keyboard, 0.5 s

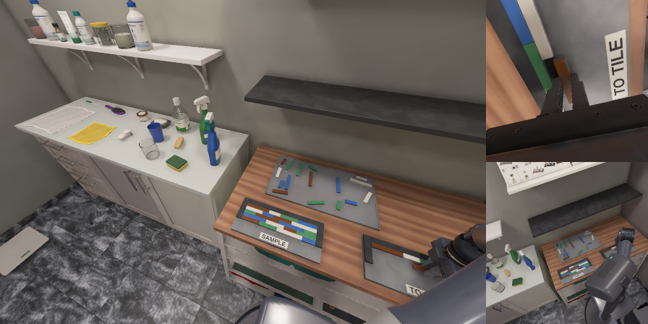R 620 679 196, 0 100 0, -38 0 -92, 15. Base. Camera 1535, 0 68 73, 100 0 0

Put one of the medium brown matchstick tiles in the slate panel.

> d4 f7 x15
